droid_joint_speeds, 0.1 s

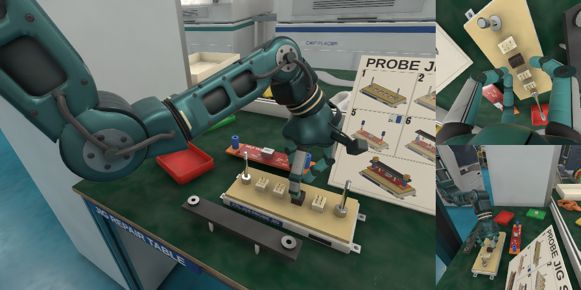R joints 33 12 94 -21 -71 -147, 416 -262 79, 0 0 -100, -42 91 0, 29, tips 0 -9 153, 44 25 152, -8 5 153. Torso joints 766. Base. Camera 9 -303 408, 73 42 -53, 46 -89 -8

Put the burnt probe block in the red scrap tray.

[0.03, -0.02, -0.27, -0.03, 0.29, 0.09, 0.81, 0.000, 0.000, 0.000, 0.000, 0.000, 0.000, 0.000, 0.000, 0.000, 0.000, 0.000, 0.000, 0.00]
